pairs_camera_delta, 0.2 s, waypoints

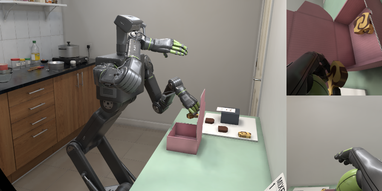R 162 -216 1409, 63 41 66, 77 -20 -61, 96, tips 15 -12 123, 21 106 124, 4 106 125, -13 107 122, -28 104 102. L 294 118 1608, 53 80 30, -17 -25 95, 20, tips 17 -22 106, 17 -71 107, 6 -44 73, -10 -41 65, -21 -40 58. Base. Camera 662, 2 -96 -27

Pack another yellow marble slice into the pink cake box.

R: position x=+0 y=+0 z=-1 rotation rx=+0.0 ry=+0.0 rz=-0.1 | L: position x=-19 y=+18 z=-48 rotation rx=+0.5 ry=-7.2 rz=-1.8 grip=-1 thumb thumb_x=+0 thumb_y=+0 thumb_z=-1 index index_x=+0 index_y=+1 index_z=+0 middle middle_x=+0 middle_y=+0 middle_z=-1 ring ring_x=+0 ring_y=+0 ring_z=-1 little little_x=+0 little_y=+0 little_z=-1 | base forward=+0 left=+0 turn_left=+0.0
